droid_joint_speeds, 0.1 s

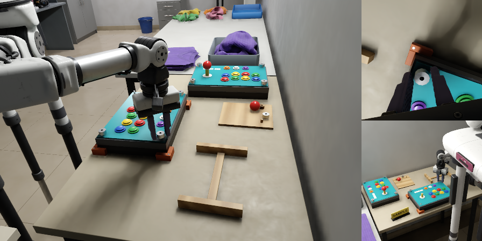R joints 59 95 -94 132 -90 84 121, 596 40 72, 0 -1 -100, -74 -67 1, 28. Torso joints 609. Base. Camera 881 -501 480, -32 79 -52, 94 34 -7

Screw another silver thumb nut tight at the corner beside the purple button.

[0.08, -0.01, 0.01, 0.06, -0.05, -0.07, -2.09, 0.74, 0.000, 0.000, 0.000, 0.00]
